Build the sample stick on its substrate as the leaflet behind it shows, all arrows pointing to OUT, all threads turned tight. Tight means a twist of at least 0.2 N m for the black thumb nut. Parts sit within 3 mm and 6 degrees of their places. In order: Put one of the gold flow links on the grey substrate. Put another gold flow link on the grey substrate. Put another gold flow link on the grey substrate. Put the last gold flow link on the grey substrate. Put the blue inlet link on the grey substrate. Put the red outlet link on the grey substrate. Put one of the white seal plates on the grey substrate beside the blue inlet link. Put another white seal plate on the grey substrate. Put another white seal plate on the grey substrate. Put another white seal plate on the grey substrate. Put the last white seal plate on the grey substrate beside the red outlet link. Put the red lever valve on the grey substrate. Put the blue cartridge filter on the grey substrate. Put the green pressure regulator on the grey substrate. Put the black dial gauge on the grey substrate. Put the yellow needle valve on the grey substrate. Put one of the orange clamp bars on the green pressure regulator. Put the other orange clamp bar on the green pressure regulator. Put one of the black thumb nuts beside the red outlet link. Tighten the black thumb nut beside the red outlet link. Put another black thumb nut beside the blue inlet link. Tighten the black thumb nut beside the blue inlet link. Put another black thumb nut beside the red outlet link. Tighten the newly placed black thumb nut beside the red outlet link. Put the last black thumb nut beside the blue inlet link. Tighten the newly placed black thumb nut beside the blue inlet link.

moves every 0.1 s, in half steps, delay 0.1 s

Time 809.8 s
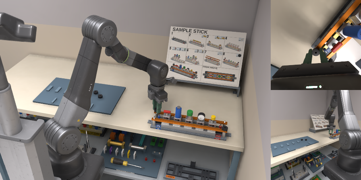C533 R522721541500600500526500403024e462601505

R497500498500610500500
R498500499500610500500
R498500499500610500500
R497500501500610500500
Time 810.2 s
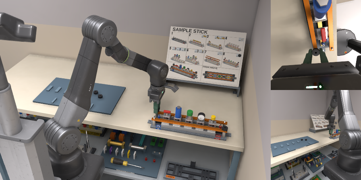C533 R522721541500600500455500411024e462601505

R497500501500608500500
R497500501500608500500
R497500501500610500500
R497500501500610500500
